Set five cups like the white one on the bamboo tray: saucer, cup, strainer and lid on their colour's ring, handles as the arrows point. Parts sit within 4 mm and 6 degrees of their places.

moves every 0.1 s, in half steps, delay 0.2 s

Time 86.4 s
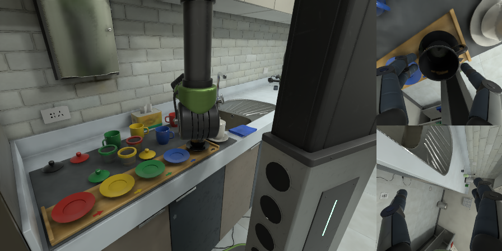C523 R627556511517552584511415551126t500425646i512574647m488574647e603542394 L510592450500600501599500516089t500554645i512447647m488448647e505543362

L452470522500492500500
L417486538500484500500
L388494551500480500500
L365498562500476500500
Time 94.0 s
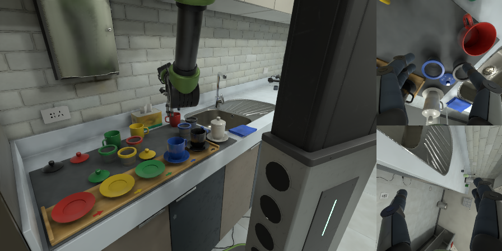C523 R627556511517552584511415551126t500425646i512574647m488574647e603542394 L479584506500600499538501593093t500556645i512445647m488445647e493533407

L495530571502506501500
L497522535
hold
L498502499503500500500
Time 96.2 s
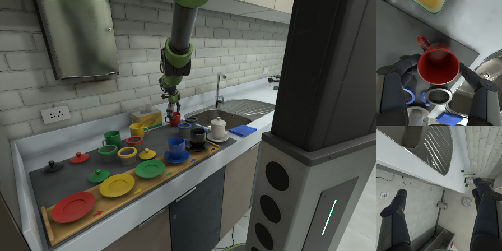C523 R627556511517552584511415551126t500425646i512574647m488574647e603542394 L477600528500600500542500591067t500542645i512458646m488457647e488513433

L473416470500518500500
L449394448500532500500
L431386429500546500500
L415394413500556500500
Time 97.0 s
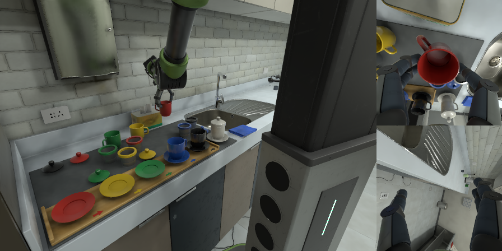C523 R627556511517552584511415551126t500425646i512574647m488574647e603542394 L460574512499600502573499568067t500542645i512458646m488457646e481524418

L416494385523564519500
L420498379532564531500
L425500372537562540500
L433500368538560550500
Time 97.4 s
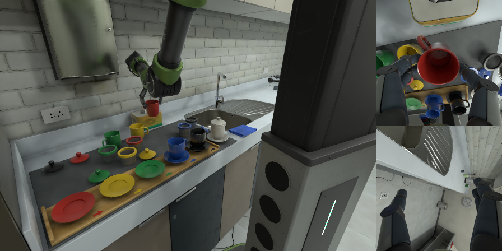C523 R627556511517552584511415551126t500425646i512574647m488574647e603542394 L445571494494599513593501537067t500542645i512458646m488457646e478531405

L437500364532558558500
L442500360521554563500
L444500357508552566500
L449502353495548564500
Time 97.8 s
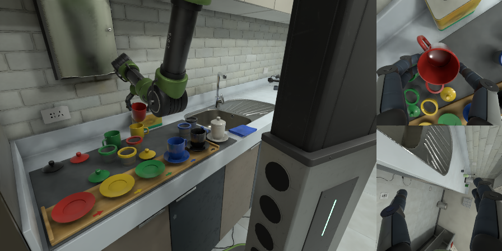C523 R627556511517552584511415551126t500425646i512574647m488574647e603542394 L433571472474589538597525506067t500542645i512458646m488457646e487540385

L454502347482546561500
L458500342469542559500
L460500336460540555500
L463500331449538549500
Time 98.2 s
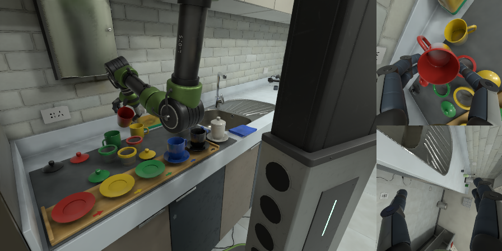C523 R627556511517552584511415551126t500425646i512574647m488574647e603542394 L424571448456577546579557479067t500542645i512458646m488457646e499543370

L467500329442536542500
L471498327436536532500
L472500325432536522500
L475506325428538506500
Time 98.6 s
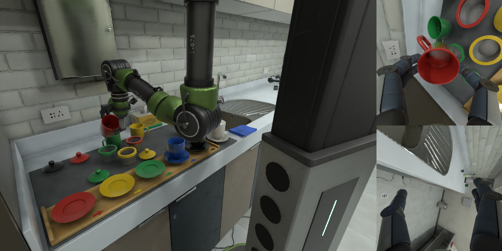C523 R627556511517552584511415551126t500425646i512574647m488574647e603542394 L419571423446575538556566450067t500542645i512458646m488457646e507543364

L477516326428538489500
L476532331432542467500
L477550336441544449500
L477566343455546429500
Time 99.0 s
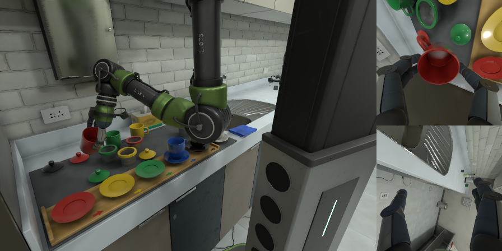C523 R627556511517552584511415551126t500425646i512574647m488574647e603542394 L414573390450585517536538414067t500542645i512458646m488457646e511543363

L478572355470544423500
L482562383482536440500
L490548413490526463500
L495528449
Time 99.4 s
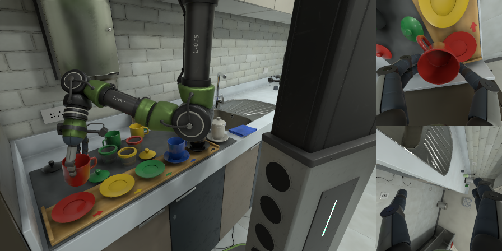C523 R627556511517552584511415551126t500425646i512574647m488574647e603542394 L412584364489599503518505402067t500542645i512458646m488457646e497543367

L499512474498508496500
hold
hold
hold
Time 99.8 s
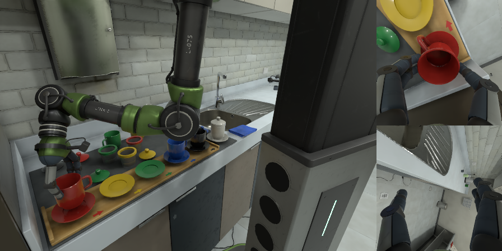C523 R627556511517552584511415551126t500425646i512574647m488574647e603542394 L411589356500600501510501400067t500542645i512458646m488457646e495543366

hold
L502508501
L504516501497500500500
L504522501
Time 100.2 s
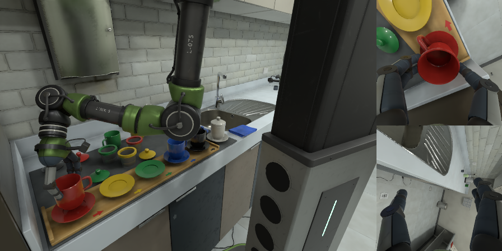C523 R627556511517552584511415551126t500425646i512574647m488574647e603542394 L411589356500600501509501400067t500542645i512458646m488457646e495543367

L503522500t500486499i500511499m500512499
L501516498t500495500i500504500m500504500
Lt500501500i500499500m500499500
L501502498t500502500i500498500m500498500
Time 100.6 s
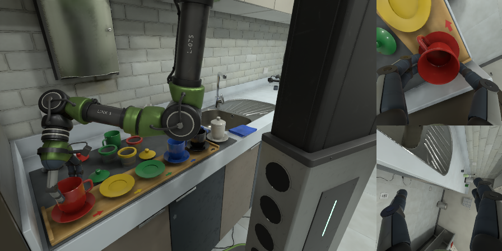C523 R627556511517552584511415551126t500425646i512574647m488574647e603542394 L411593356500600499509499400067t500542645i512458646m488457646e495543367

Lt500503500i500497500m500497500
Lt500504500i500496500m500496500
L503494500t500505500i500496500m500496500
L501484498t500511500i500490500m500490500
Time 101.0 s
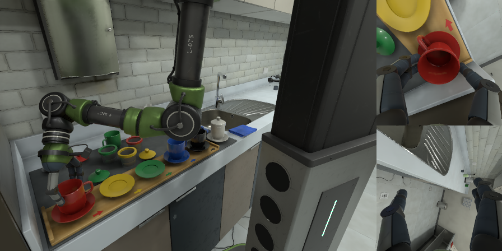C523 R627556511517552584511415551126t500425646i512574647m488574647e603542394 L411594356500600499509499400074t500546645i512455647m488454647e495543367

L501474498t500509500m500492500
L501454498500500503500
L500440503500498510500
L496444522501490526500
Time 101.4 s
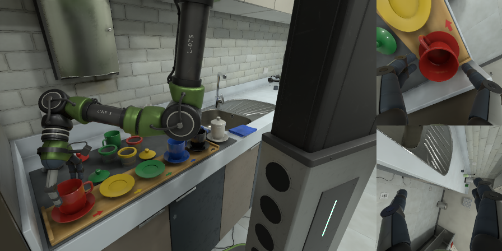C523 R627556511517552584511415551126t500425646i512574647m488574647e603542394 L411591356500600499509499400092t500555645i512447647m488446647e495543367

L488458550502480541500
L473476590510468550500
L462488621520456550500
L453496644534448545500
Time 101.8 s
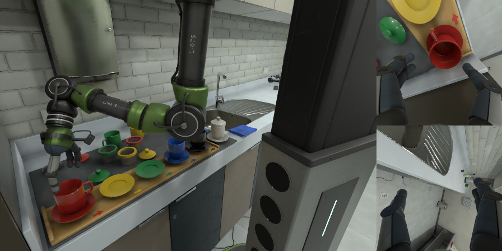C523 R627556511517552584511415551126t500425646i512574647m488574647e603542394 L409582363480598499519503402094t500556645i512445647m488445647e500543367

L450500655543446537500
L452500659550444527500
L455500661553446516500
L460500662557446507500
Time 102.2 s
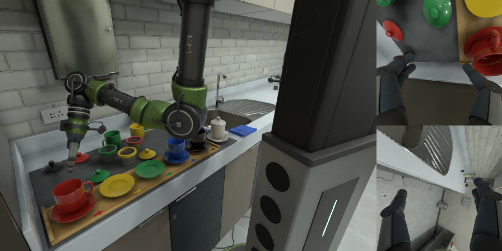C523 R627556511517552584511415551126t500425646i512574647m488574647e603542394 L400582389456589509543530415094t500556645i512445647m488445647e496543369

L465498661558446496500
L476498657558444486500
L486498654554444478500
L499498646547444470500
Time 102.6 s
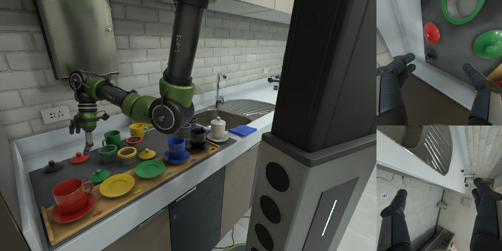C523 R627556511517552584511415551126t500425646i512574647m488574647e603542394 L393582416450584521566553446094t500556645i512445647m488445647e485541376

L509496639540442463500
L522496631533442455500
L533496624527440450500
L546496616515438446500
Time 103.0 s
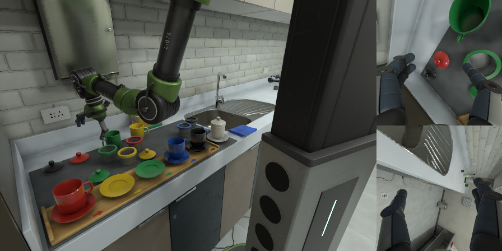C523 R627556511517552584511415551126t500425646i512574647m488574647e603542394 L393582438456586526585549481094t500556645i512445647m488445647e477538382

L558494610504434444500
L570494604494432444500
L579496598485430446500
L588498593480430453500
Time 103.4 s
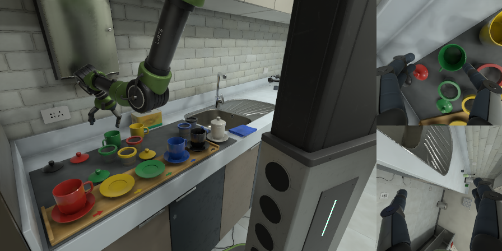C523 R627556511517552584511415551126t500425646i512574647m488574647e603542394 L402582459478596518596518523094t500556645i512445647m488445647e467531394

L596502586480430463500
L597518577486432475500
L591534565491438486500
L574540548498452493500
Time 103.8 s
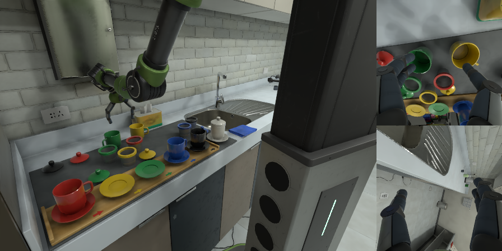C523 R627556511517552584511415551126t500425646i512574647m488574647e603542394 L415583473496600503584502555094t500556645i512445647m488445647e465527401

L552536531500466497500
L528522516
L512510507
hold
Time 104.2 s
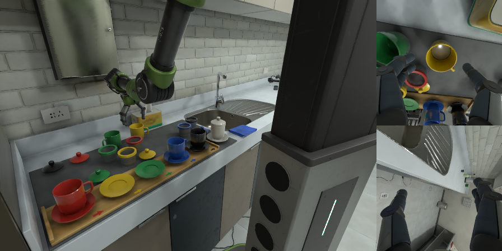C523 R627556511517552584511415551126t500425646i512574647m488574647e603542394 L427589482500600500565500576094t500556645i512445647m488445647e472530403

hold
hold
hold
hold
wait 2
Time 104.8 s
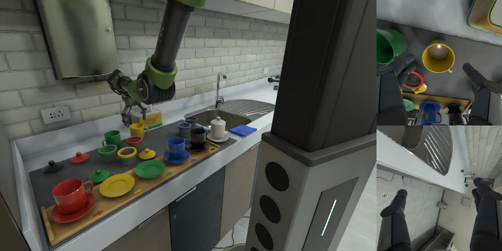C523 R627556511517552584511415551126t500425646i512574647m488574647e603542394 L428590482500600500565500576094t500556645i512445647m488445647e473530403

hold
L502520497
L502540497
L502552497
L501548496t500495500i500504500m500504500
L500532497t500487500i500512500m500512500
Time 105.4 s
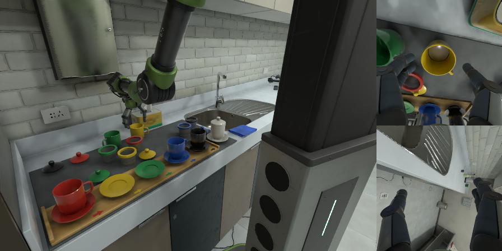C523 R627556511517552584511415551126t500425646i512574647m488574647e603542394 L428594482500600500565500576094t500556645i512445647m488445647e472530403

Lt500487500i500512500m500512500
Lt500487500i500512500m500512500
Lt500499500i500506500m500506500
Lt500496500i500502500m500502500
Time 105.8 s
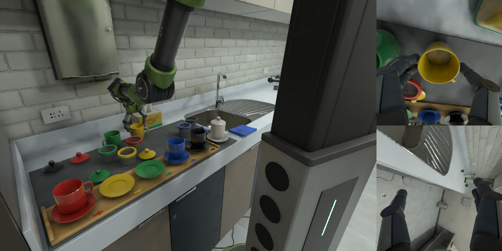C523 R627556511517552584511415551126t500425646i512574647m488574647e603542394 L428599482500600500565500576070t500544645i512457647m488456647e472529403

Lt500488499i500507500m500507500
Lt500481497i500512499m500512499
L501496498
L501488498t500481497i500516498m500516498
L502474497
L502448491500498500500
